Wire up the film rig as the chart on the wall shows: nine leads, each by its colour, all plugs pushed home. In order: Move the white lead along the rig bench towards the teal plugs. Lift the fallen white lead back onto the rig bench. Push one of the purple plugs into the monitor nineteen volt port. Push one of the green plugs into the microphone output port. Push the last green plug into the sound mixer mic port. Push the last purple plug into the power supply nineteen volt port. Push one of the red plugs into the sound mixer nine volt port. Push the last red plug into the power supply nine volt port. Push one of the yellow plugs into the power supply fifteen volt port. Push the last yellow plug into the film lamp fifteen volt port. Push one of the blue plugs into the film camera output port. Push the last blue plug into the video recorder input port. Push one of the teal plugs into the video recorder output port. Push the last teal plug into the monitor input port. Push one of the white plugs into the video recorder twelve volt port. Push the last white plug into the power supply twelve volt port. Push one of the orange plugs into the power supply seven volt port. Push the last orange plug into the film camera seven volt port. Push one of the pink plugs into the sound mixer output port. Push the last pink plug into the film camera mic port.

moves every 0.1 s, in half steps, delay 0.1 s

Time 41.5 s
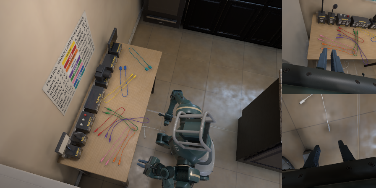C563 R577999441500600500525500597050e586909459 L504841308429562534543500590011e551832220

R499542502e500542500 L500542500e500542500
R499540502e499540502 L500540500e500542500
R500540500e499542502 L500542500e500542500
R500544500e500544500 L500544500e500544500
R500546500e501546498 L500546500e500544500
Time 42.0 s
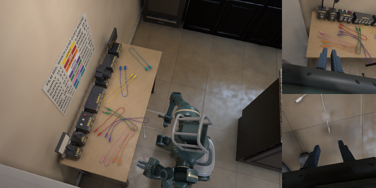C563 R577999441500600500524500597050e586920459 L504852308429562534543500590011e551843220

R500542500e500542500 L500542500e500542500
R500538500e499540502 L500538500e500540500
R500540500e500540500 L500540500e500542500
R500542500e500542500 L500540500e500542500
R500542500e500542500 L500542500e500542500
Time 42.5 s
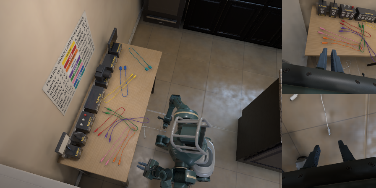C563 R577999441500600500524500597050e586932459 L504863308429562534543500590011e551854220

R500542500e500542500 L500542500e500542500
R500542500e500542500 L500542500e500542500
R500540500e502542501 L500540500e500542500
R500540500e502542501 L500542500e500542500
R500542500e500542500 L500542500e500542500
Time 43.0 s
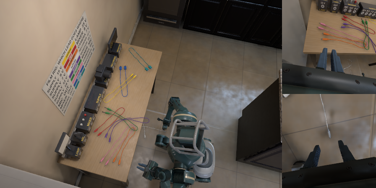C563 R577999441500600500525500597050e586943459 L504874308429562534543500590011e551865220

R500542500e500542500 L500542500e500542500
R500540500e500542500 L500540500e500542500
R500538500e499540502 L500540500e500540500
R500534500e501536504 L500534500e499538502
R500526500e501528509 L500526500e499532502
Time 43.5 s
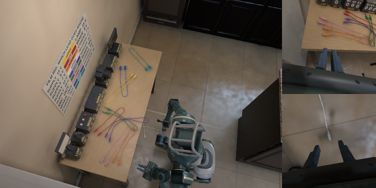C563 R577999441500600500524500597050e586954459 L504884308429562534543500590011e551876220

R500516500e501518504 L500516500e499520502
Re499508502
R500502500
hold
hold
R500504500500500500490
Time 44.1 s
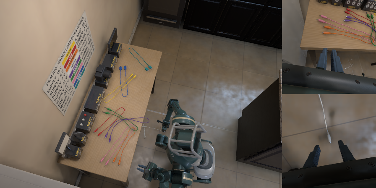C563 R577999441500600500524500597050e586958461 L504888308429562534543500590011e551881220

R503518499
R505534497e508528475
R505544497e507536466
R506544500e504536463
R504540499e501534465
